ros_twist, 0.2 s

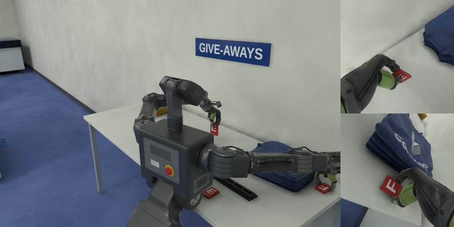R 599 -444 18, 14 -9 -99, 25 97 -5, 44, tips 16 19 124, 24 79 125, 6 78 125, -10 42 57, -22 42 51. L 517 155 202, 0 -1 -100, -100 0 0, 6, tips 15 -37 123, 23 -59 124, 6 -59 124, -10 -43 56, -22 -41 51. Base. Camera -734 -726 828, 67 66 -34, 70 -72 -3

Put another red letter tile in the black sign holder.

right_twist: {linear: {x: 0.002, y: -0.003, z: 0.019}, angular: {x: 0.00, y: 0.00, z: 0.00}}
right_gripper: {position: 0.029}
right_thumb: {thumb_x: 0.000, thumb_y: 0.000, thumb_z: 0.000}
right_index: {index_x: 0.000, index_y: 0.000, index_z: 0.000}
right_middle: {middle_x: 0.000, middle_y: 0.000, middle_z: 0.000}
right_ring: {ring_x: 0.000, ring_y: 0.000, ring_z: 0.000}
right_little: {little_x: 0.000, little_y: 0.000, little_z: 0.000}
left_twist: {linear: {x: 0.001, y: -0.003, z: 0.000}, angular: {x: 0.00, y: 0.00, z: 0.00}}
left_gripper: {position: 0.000}
left_thumb: {thumb_x: 0.000, thumb_y: 0.000, thumb_z: 0.000}
left_index: {index_x: 0.000, index_y: 0.000, index_z: 0.000}
left_middle: {middle_x: 0.000, middle_y: 0.000, middle_z: 0.000}
left_ring: {ring_x: 0.000, ring_y: 0.000, ring_z: 0.000}
left_little: {little_x: 0.000, little_y: 0.000, little_z: 0.000}
cmd_vel: {linear: {x: 0.000, y: 0.000}, angular: {z: 0.00}}
